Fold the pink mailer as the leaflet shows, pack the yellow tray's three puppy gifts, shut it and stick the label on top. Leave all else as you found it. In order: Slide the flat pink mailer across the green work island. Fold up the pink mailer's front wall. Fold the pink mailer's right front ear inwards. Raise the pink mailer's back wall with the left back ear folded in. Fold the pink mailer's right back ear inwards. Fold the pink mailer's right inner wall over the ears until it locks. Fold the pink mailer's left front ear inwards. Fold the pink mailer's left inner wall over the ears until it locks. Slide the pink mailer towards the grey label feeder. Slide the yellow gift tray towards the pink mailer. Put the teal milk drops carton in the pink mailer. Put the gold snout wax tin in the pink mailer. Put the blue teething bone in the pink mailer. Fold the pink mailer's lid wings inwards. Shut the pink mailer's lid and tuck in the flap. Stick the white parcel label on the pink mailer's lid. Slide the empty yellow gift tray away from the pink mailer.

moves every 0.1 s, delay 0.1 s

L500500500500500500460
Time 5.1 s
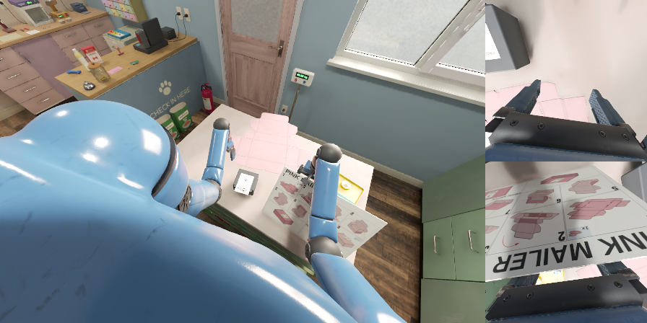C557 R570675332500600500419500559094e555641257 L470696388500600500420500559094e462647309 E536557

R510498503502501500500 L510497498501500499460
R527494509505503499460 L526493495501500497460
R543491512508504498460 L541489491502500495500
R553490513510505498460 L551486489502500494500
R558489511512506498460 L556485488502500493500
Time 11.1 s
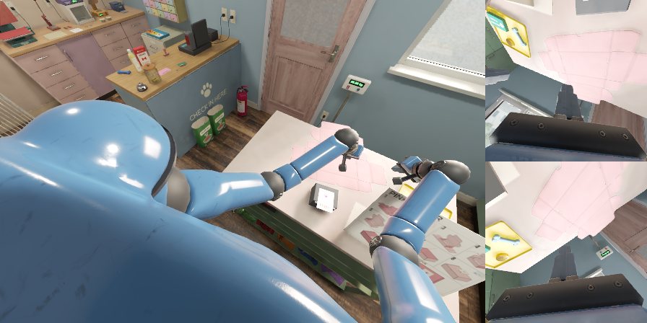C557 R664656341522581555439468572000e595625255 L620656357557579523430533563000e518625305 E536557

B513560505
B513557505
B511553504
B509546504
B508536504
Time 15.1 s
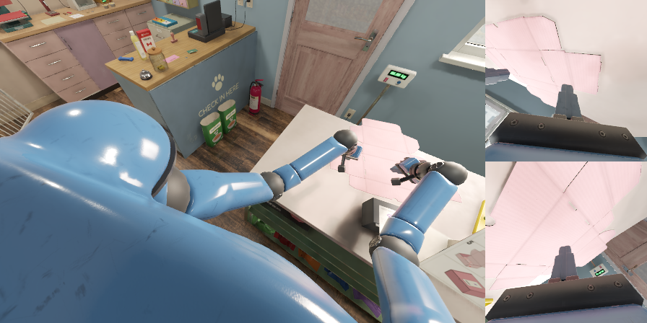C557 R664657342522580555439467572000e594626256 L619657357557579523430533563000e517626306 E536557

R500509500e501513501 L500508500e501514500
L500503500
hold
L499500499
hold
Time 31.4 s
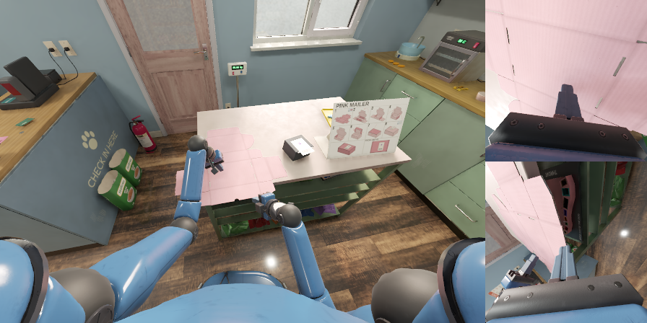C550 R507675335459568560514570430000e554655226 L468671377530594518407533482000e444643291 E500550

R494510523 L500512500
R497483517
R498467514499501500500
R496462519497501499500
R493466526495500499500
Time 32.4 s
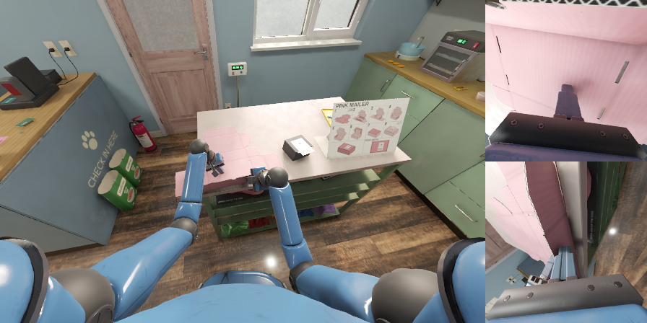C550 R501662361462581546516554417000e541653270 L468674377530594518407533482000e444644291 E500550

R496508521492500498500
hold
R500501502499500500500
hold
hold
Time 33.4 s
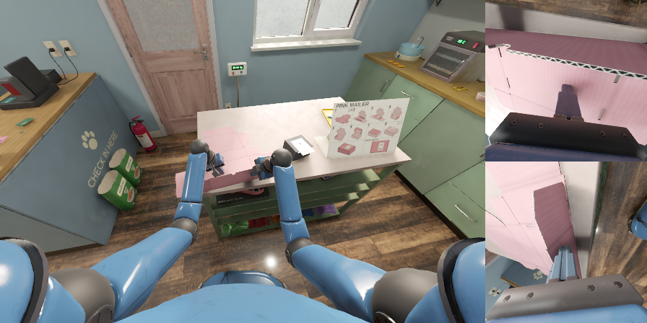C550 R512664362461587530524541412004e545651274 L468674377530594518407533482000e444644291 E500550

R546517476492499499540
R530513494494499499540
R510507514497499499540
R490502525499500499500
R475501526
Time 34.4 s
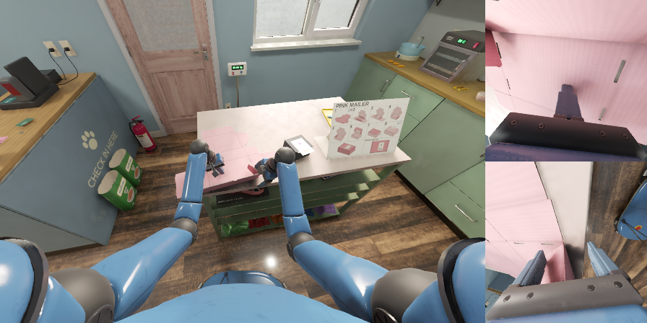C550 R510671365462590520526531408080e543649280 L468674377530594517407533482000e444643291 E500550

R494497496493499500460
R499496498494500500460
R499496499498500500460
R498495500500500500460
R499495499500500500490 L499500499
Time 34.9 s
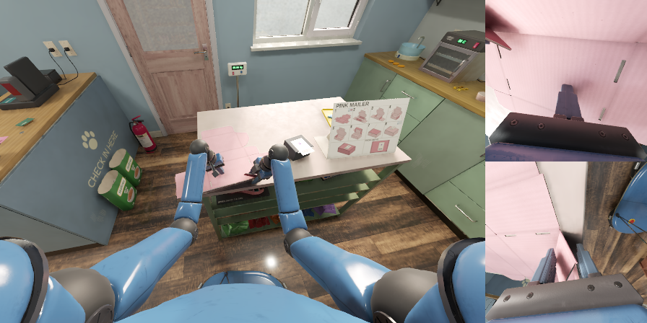C550 R507669363462592513526524407040e541647283 L468674377530594517407533482000e444643291 E500550

R499496500500500500490 L496487499
R500499500500500500490 L492474498499497499500
R500500499499499500494 L488473499494486493500
R500500497499500500494 L484481500489475488500
R501500488500501500494 L480491502485466484500
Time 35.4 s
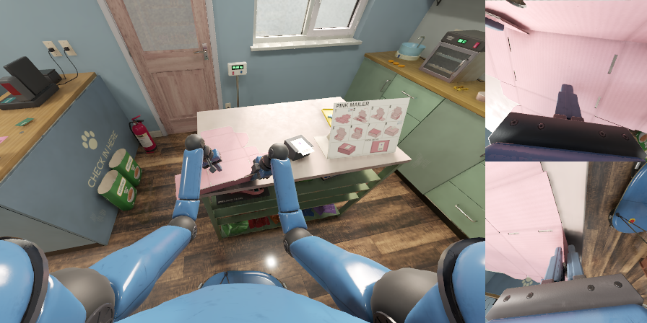C550 R506668363462592513526524407011e541647283 L464665376534593516413537467000e441642293 E500550

R502500477500502500494 L478497503481461482500
R503500468500503500500 L477499503479460481500
R503500465500503500500 L477498502478460481500
R502500470499502500500 L475499502476461480500
R502500477499501500500 L475499502474462480500
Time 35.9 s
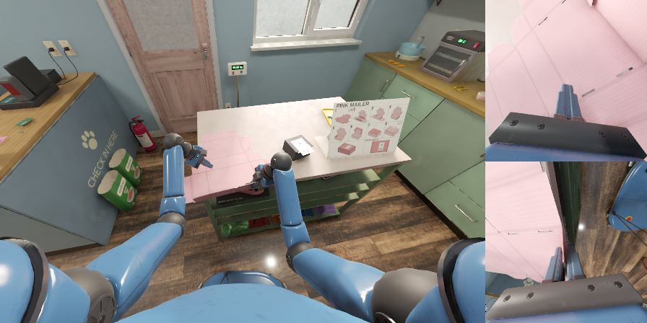C550 R508668350463591516522525406011e543652272 L453664378552584515467535412000e433641294 E500550

R501500488 L474499502472464480500
L474499502471466480500
R500500500 L475498503470467480500
L476498502468468479500
L476497502467470479500
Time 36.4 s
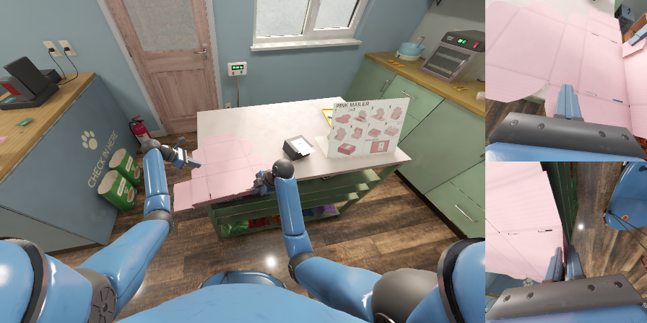C550 R508668344463591515521524405011e544653267 L439663379571568515536482409000e423638295 E500550

L476498502466472478500
L477497503467475478500
L478498502468478480500
L483498502475483484500
L489498501482488489500
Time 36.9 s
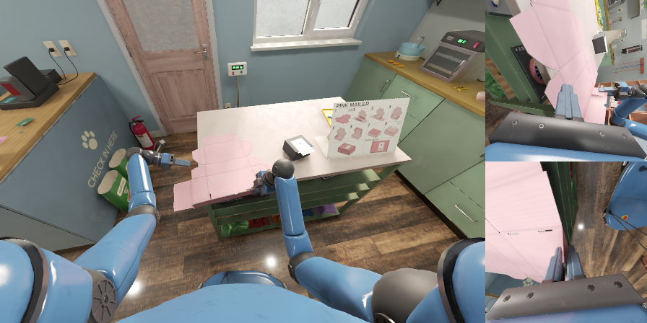C550 R508668344463591515521524405011e544653267 L426662380587545519549418471000e411632298 E500550

L495499500491493494500
L499500500
L500500500500500500500
hold
hold
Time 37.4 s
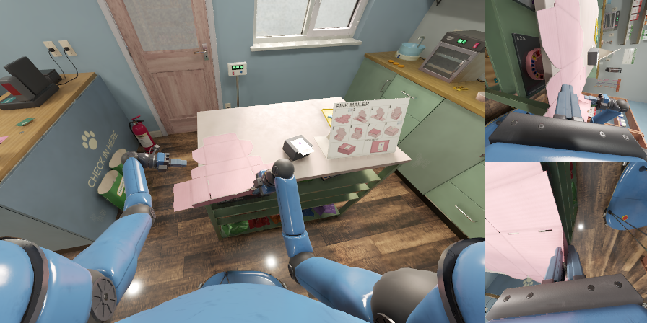C550 R508668344463591515521524405011e544653267 L423661381589540522544411485000e410631298 E500550

R500504500 L500510495500498501500
R500508501 L500518490500495501500
R500511501 L500520489500495500500
R500511501 L500516492500496500500
R500509501 L500510496
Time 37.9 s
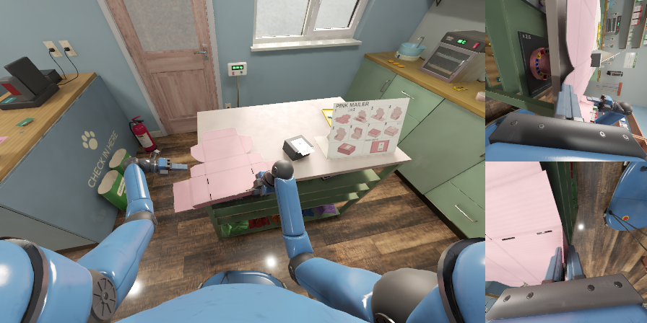C550 R508670345463591516521525405011e544654266 L423668377587541527545412488000e412638292 E500550

L500504499500499500500
hold
hold
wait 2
L500500501
L500500502
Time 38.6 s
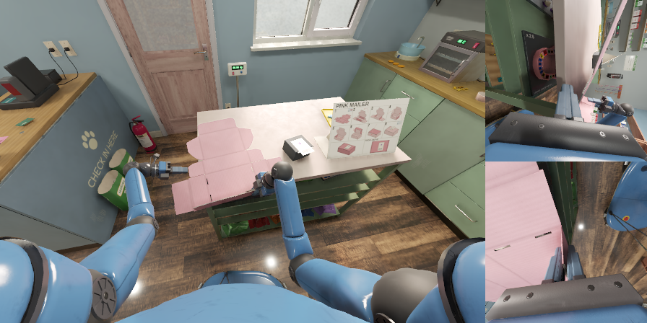C550 R508671345462591516521525405011e544654266 L423670376587541529545412488000e412638291 E500550

hold
hold
hold
L500499495504499499500
L500497492507498498540
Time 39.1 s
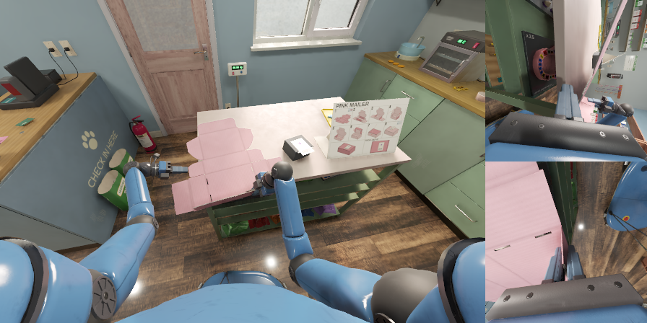C550 R508671345462591515521525405011e544654266 L423670376587540530545412486000e413639290 E500550

L507496496505499498540
L515495502502500499540
R500502501499501499500 L520491503500500499540
L519487501500501498540
L517486501501502496533
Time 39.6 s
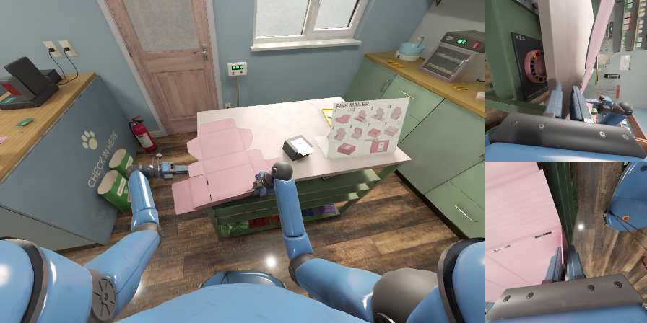C550 R508671345463592515520524405011e544654266 L430666375588536532543411483033e417643286 E500550

L517488501502502494500
L519492503502502493500
L523496505502503492500
R500502500 L528498508503503491500
L530500509503503490500
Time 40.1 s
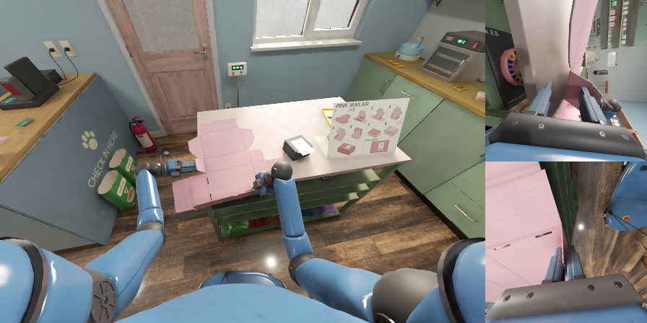C550 R508671345463591515520524405011e544654266 L442662378593522529529407477052e420643288 E500550

L531500510503503490500
L530498509504503490460
L524493504510503494460
L517487499515502499460
L510486496514502499460
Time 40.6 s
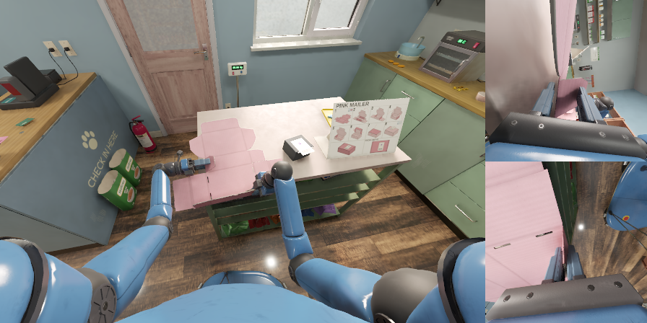C550 R508671345463592515520524405011e544654266 L456659380597505525515409462030e424642291 E500550

L505487494511502498490
L501490494508502498492
L499493494506501498494
hold
L500500498502500500494
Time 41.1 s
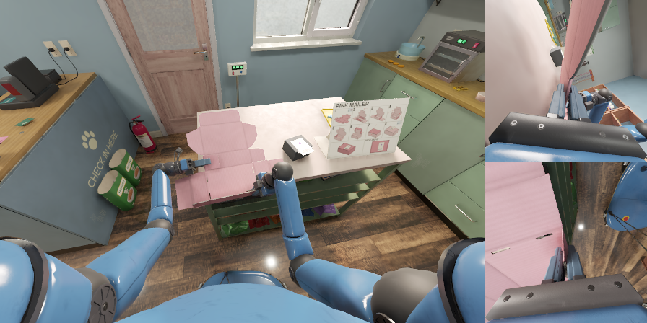C550 R508672345463592516520524405011e544654265 L456654378597499524511415449008e425643289 E500550

R499500501 L501502500507500502500
R499499500 L501504501513500505500
R499498500 L501507501519499507500
R500497500 L501511501525499509500
R500496500 L502514499528499510500
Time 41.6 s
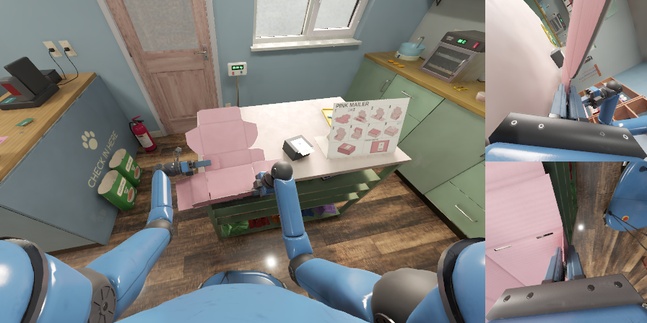C550 R508671345464592515520524405011e544654266 L456657378597501524518433428009e425643290 E500550

R499495500 L502515496529498510500
R499495500 L503514493530498511500
R499495500 L505510491531498513500
R499496500 L506509489530498513500
R499496500501500501523 L505509490526498511500
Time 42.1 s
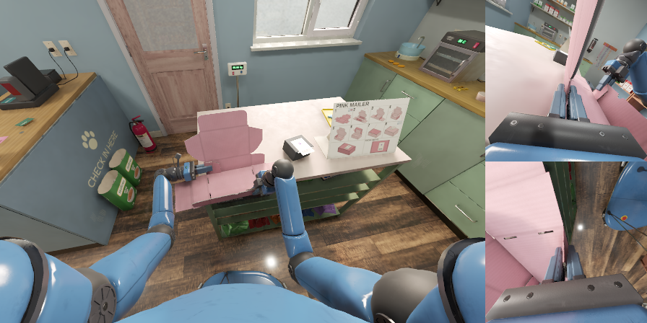C550 R509668344463592515520523405011e544653267 L457662374597503526526485405010e426646284 E500550

L504507494515498508500
R498499501501500500500
hold
hold
hold
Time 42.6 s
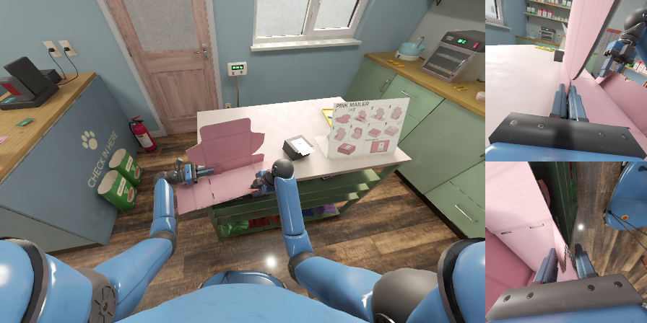C550 R508668344463592515520524405034e543653267 L458663372596505527527499404008e427647281 E500550

hold
hold
L500501500501499501500
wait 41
R501497500501499501500
R509484501504496505500
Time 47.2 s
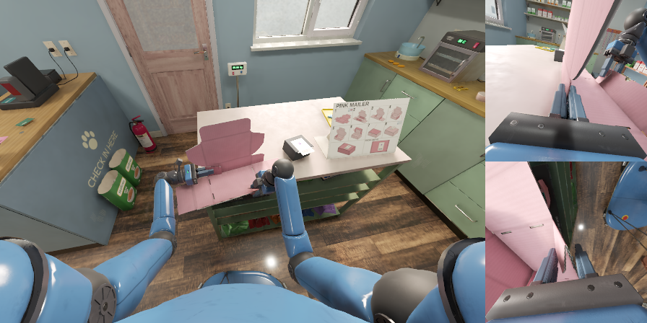C550 R508668344463592516520524405034e543653267 L458663372596504527527500404008e427648281 E500550

R517471504508494510466
R523464510509496513500
R525466518506499515500
R524480532496508514500
R521497546486518512500
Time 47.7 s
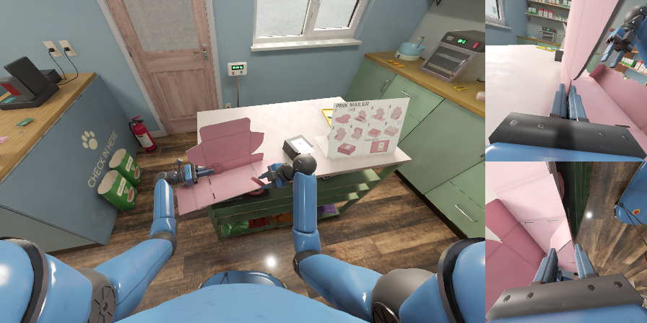C550 R519652351444579523517539409031e550651274 L458663372596505528528500404008e427648281 E500550

R520505554481523511500
R520507555480524510500
R520507555480524510500
R520507553481523510500
R516505544484520508500
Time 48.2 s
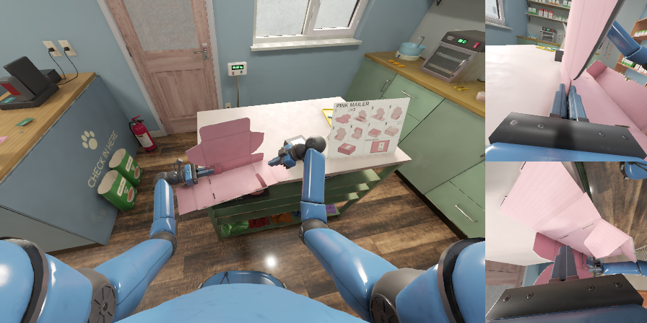C550 R530655379436574520472503404000e557639296 L458664372596505528528500404008e428648281 E500550

R512504533488515506500
R506503517493508503500
R501501505
hold
hold
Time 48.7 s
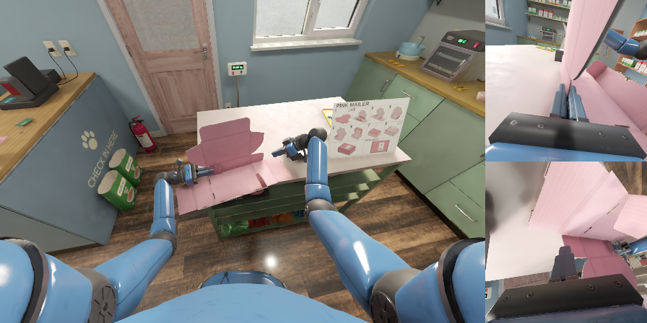C550 R534656391434572520457485411000e559633303 L458664372596505528528500404008e428648281 E500550

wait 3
R500500500
hold
R500500500
hold
hold
R498504506495509503500 L499501504500506501500
R496508511489518507500 L499502507500512501500
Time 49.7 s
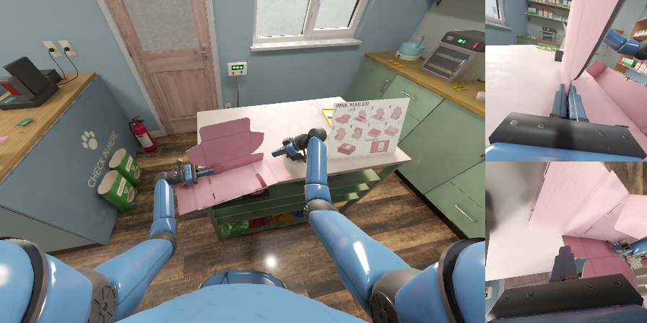C550 R534657392434572521455485412000e559633303 L458664372596505527527500404008e427646284 E500550

R494511515485522509500 L499502508501513501500
R494512517484523509500 L500502507501512501500
R495510514486521508500 L500500504500508501500
R496507510489517507500
R498504505494509504500
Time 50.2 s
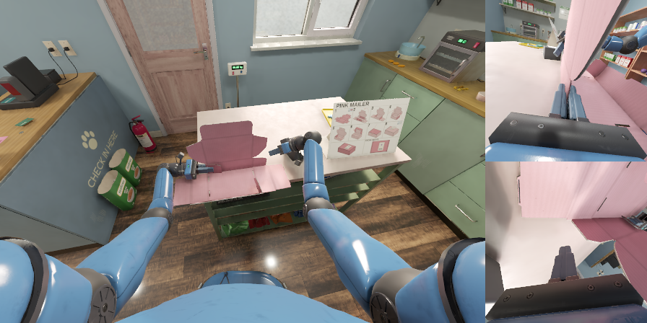C550 R532662398433569528432458441000e558632303 L458664375599505509509499400008e423636297 E500550

R500500501499503501500 L500499499501500500500
hold
L500500500
R498501499
R486503496
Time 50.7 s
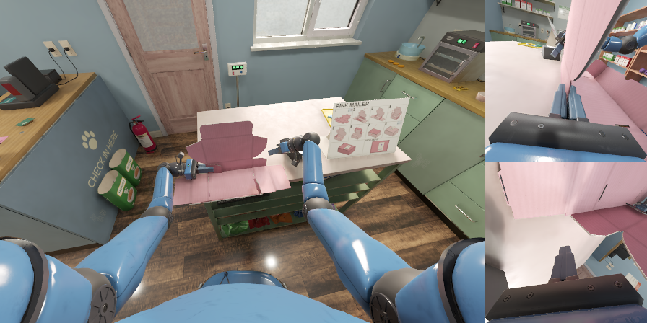C550 R531663400433568530428453449000e558633304 L458664375600505508508499400008e423636298 E500550

R476504492500501500500
R479502482
R488501472500501500500
R494501465
R496501462
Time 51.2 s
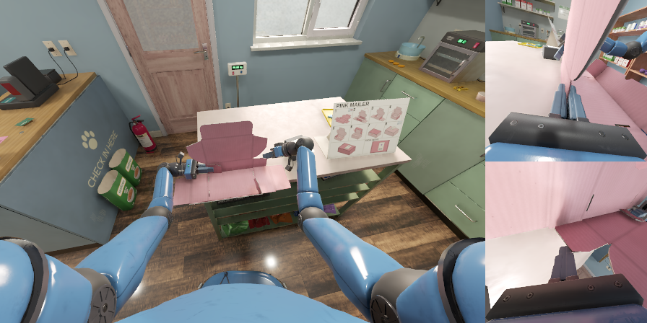C550 R523664391434568532427453450000e554642292 L458665375599505508509499400008e423636298 E500550

R490501464
R481501468
R472501474
R467500481
R464500492
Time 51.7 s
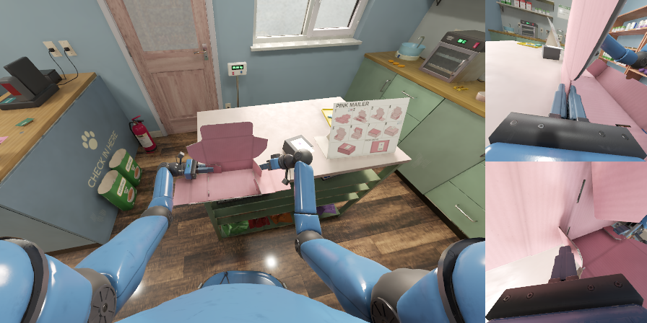C550 R515665375434568532427453450000e550649280 L458664375600506508508500400008e423636298 E500550

R464500502
R469500510
R476500513
R487499509
hold
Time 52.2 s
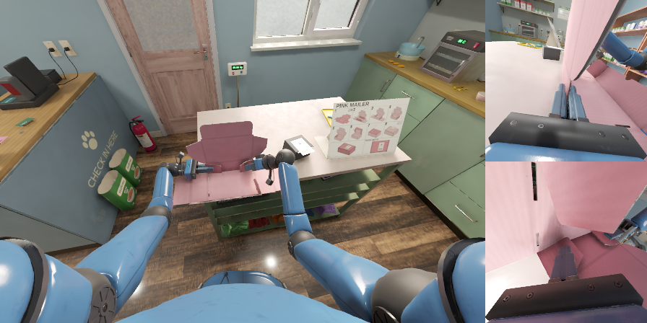C550 R497665377434568531428453450000e544648282 L458664375600505508508499400008e423636298 E500550

hold
hold
hold
hold
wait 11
R511488495
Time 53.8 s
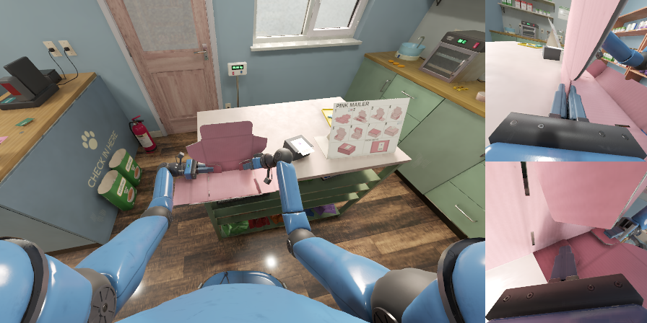C550 R497665377434568531428453450000e544648283 L458664375600505508508499400008e423636298 E500550

R523477490
R531469486
R536468483497502502540
R541480482489509506540
R544494482481516511540
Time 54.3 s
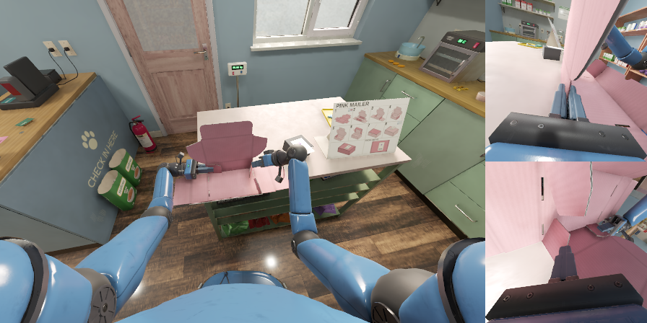C550 R512651371433568531427449454000e550649281 L458664375600505508508500400008e423636298 E500550

R547506482474522515540
R549513483470526518540
R550516483468528519540
R550517483467528519533
R549518484468528519500
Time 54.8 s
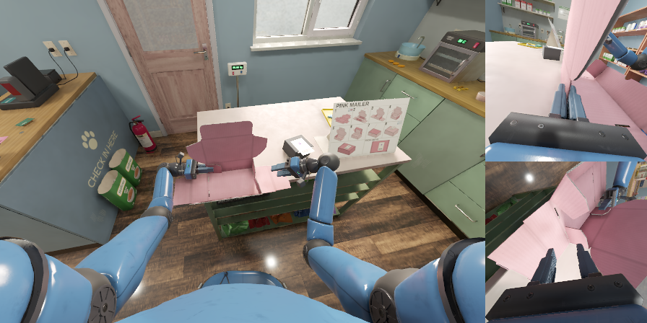C550 R538657361427561529443421521055e559651273 L458664375600505508508500400008e423636298 E500550

R547520486471526517500
R542527490476520514500
R535534494482515510500
R528540498488511507500
R522543499492508504500
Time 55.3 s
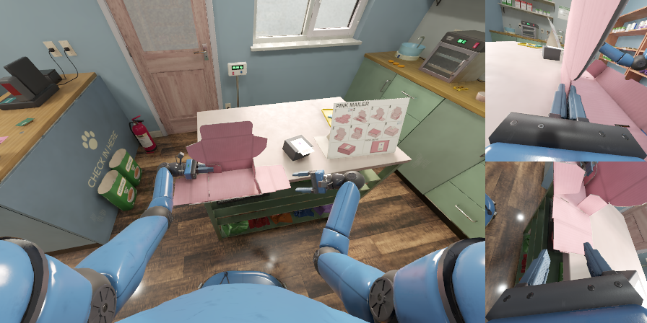C550 R561672356423554533483432571066e565651269 L458664375600505508508500400008e423636298 E500550

R511538500495504502500
R501530499
R498517499
hold
R499500500
